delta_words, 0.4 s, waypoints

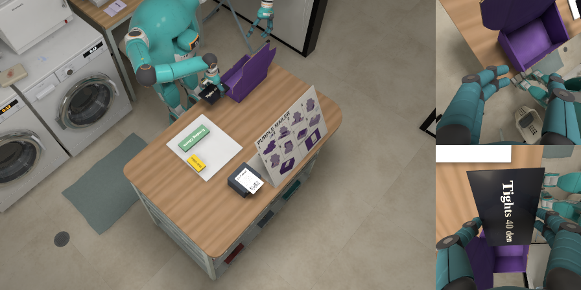R -73 1559 1188, 5 100 6, -74 0 67, 89, tips 0 -54 146, 12 52 147, -12 52 147. L 185 1502 1504, -12 89 -45, -95 -24 -22, 68, tips 0 80 144, 12 -7 145, -12 -4 143. Base. Camera 2575, -3 87 48, 100 4 0

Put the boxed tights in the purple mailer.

R right 110 down 15 away 120 ccw 1 close 15t500518500i500486500m500487500 L down 1 close 1t500500500i500500500m500500500 B500500500
